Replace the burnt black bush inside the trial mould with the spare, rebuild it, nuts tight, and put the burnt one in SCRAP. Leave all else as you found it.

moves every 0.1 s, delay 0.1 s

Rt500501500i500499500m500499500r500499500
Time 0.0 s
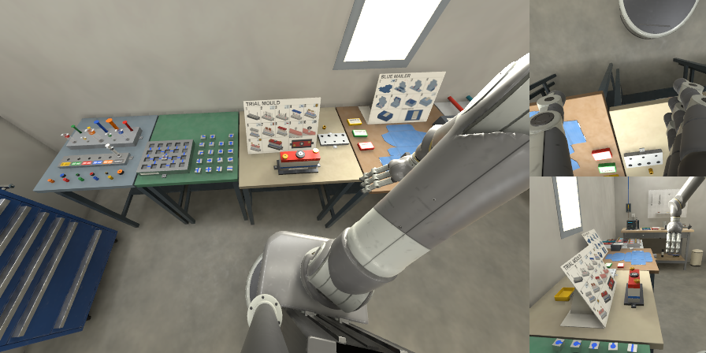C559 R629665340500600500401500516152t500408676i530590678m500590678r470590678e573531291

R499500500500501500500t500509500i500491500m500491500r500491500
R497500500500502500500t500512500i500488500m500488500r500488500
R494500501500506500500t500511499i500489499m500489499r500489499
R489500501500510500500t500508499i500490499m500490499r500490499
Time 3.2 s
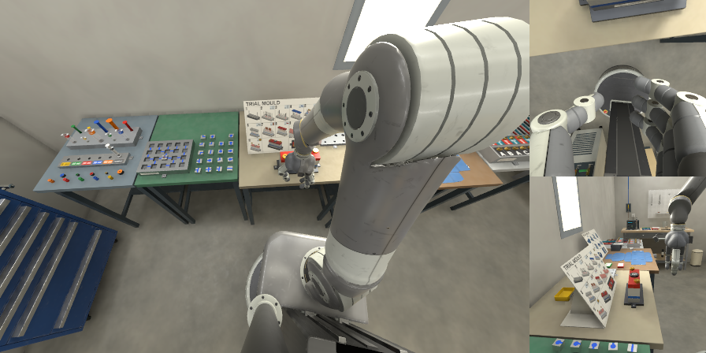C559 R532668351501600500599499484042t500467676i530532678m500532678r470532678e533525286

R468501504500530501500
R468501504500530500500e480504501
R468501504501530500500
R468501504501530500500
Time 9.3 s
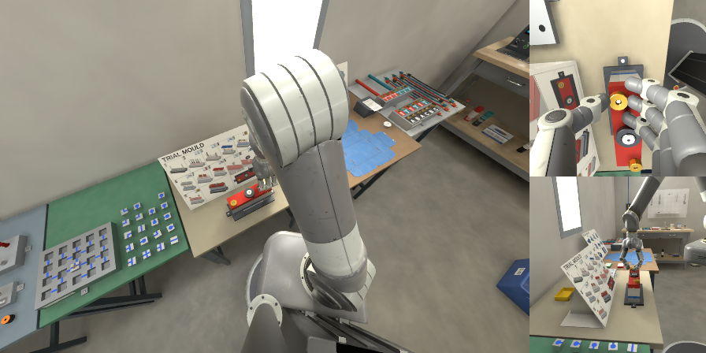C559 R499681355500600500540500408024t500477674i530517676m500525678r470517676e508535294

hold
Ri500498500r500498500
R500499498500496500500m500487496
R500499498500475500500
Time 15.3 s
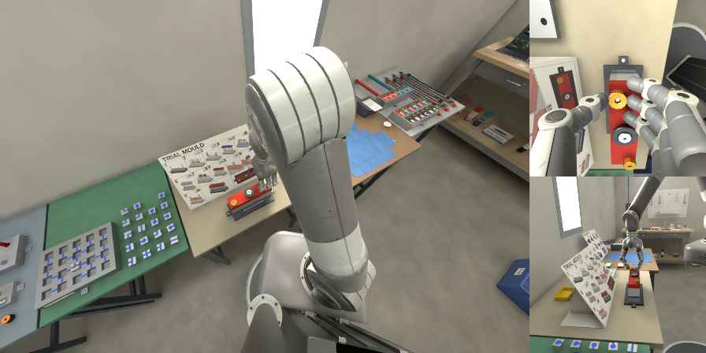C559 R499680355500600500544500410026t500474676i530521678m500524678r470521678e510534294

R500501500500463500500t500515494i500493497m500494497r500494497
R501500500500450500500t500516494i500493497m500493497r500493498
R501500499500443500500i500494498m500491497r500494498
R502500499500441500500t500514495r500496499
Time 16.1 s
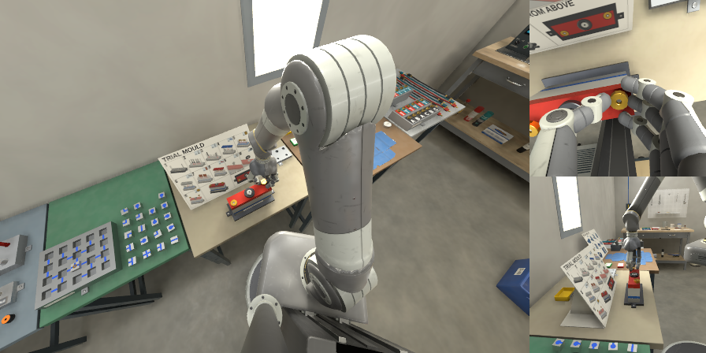C559 R498681355500600500593500537023t500478675i530513675m500524678r470512675e520533299

R502500501500442500500t500508497m500492498r500502501
R502500501500443500500t500507498i500502501r500503501
R502500501500444500500t500506498i500502501m500493498
R502500501500445501500i500502501r500502501
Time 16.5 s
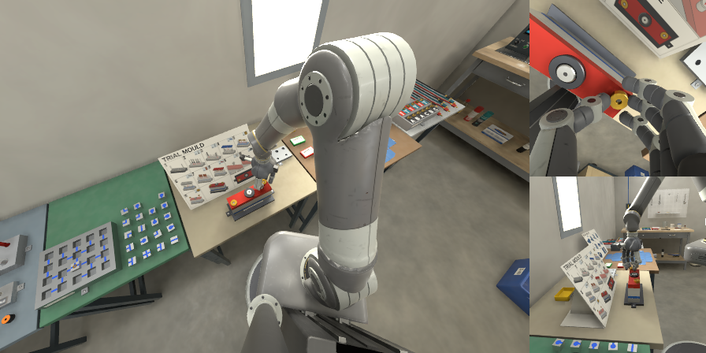C559 R498681355500600500531500595024t500477675i530515676m500524678r470514676e526533302

R501500501499445501500t500505499i500502501m500494499r500502501
R501500501500445500500
R501500501500444500500
R500500501500444500500t500505498i500501500r500501500
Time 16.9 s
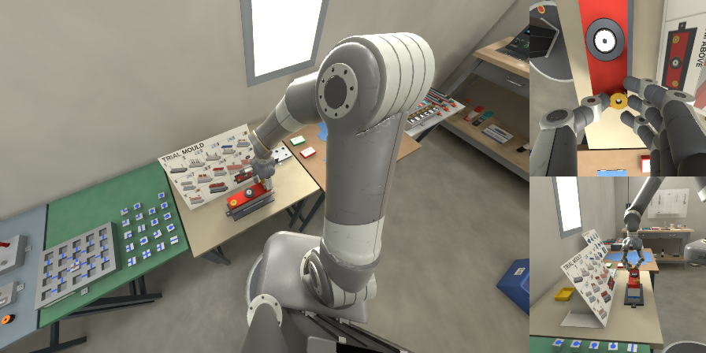C559 R499680355500600500449500586025t500477676i530516677m500524678r470516677e532533305

R500501501500445500500t500503499i500502500m500496499r500502500
R500500501500445500500t500502499
R500500501500446500500t500503499
R500501500500446500500t500505498m500495498r500499500
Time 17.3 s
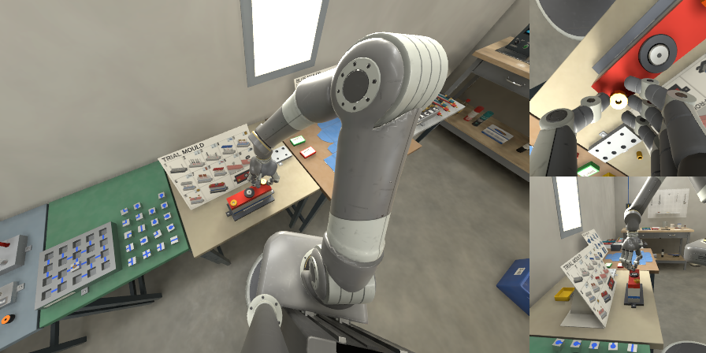C559 R499680355500600500401500517025t500476676i530518677m500524678r470518677e539534308

R500500500500445500500t500508498i500498500m500493498r500498500
R500500500500445500500t500509497i500497499r500497499
R499500500500446500500e519507510
R499500499500446500500t500503499i500500499m500497499r500500499
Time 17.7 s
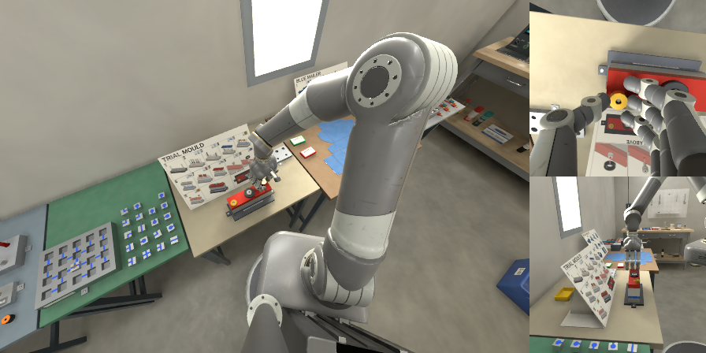C559 R499680355500600500422500437024t500477676i530516677m500524678r470516677e546536311

R499501499500447500500t500499500i500502501m500501500r500502501
R500500499500460500500t500498500i500504501m500502500r500504501
R500500499500482500500t500497500i500505501m500503500r500505501
R500500499500496500500t500496500i500506500m500504500r500505500
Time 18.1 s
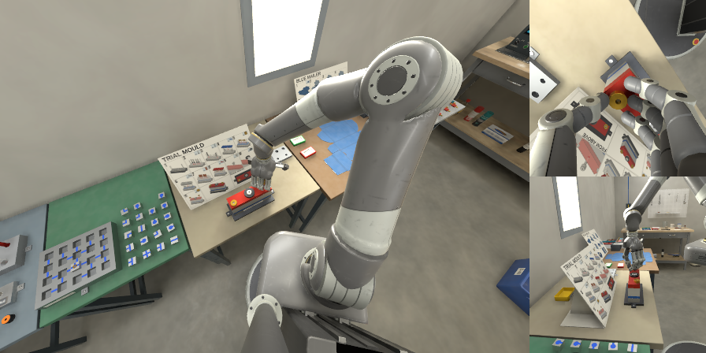C559 R499680355500600500479500402028t500475676i530518677m500526678r470518677e553539314

Rt500493500i500509500m500505500r500509500
R500500500t500493500i500508501m500502500r500508501
Rt500496500i500506501m500501500r500507501
R500500500500504500500t500499500
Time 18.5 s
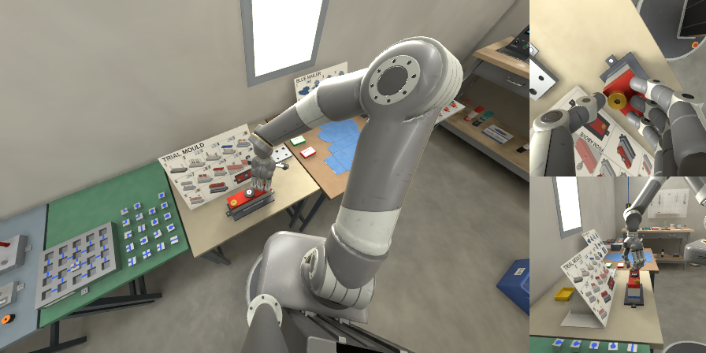C559 R499680355500600500480500402038t500468676i530527678m500530678r470526678e553539315

R500499500500524500500i500502500
R500498500500545500500
R500498500500553500500r500501500
R500499500500554500500
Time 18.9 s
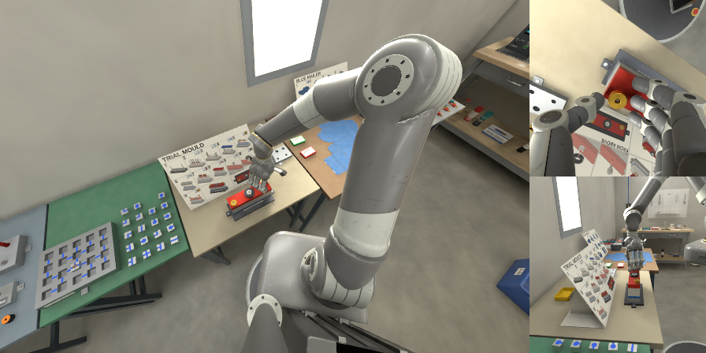C559 R499680355500600500438500422039t500468676i530529678m500530678r470529678e550538313

R500500500500555500500
R500500500500555500500
R500500500499555500500
R500500500500554500500
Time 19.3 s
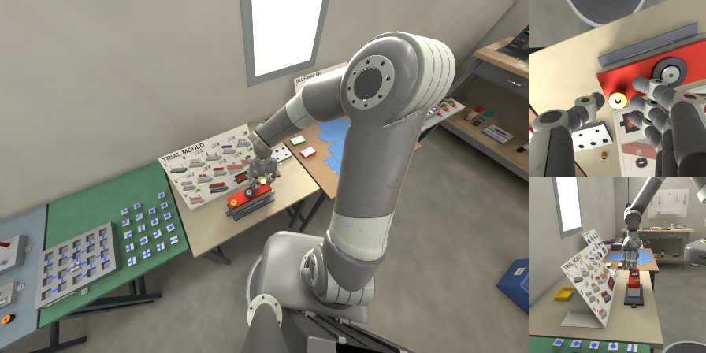C559 R499680355500600500400500496039t500468676i530530678m500530678r470529678e543535309

R501500500500554500500
R500500499500555500500
R500500500500555500500
R500499500500554500500
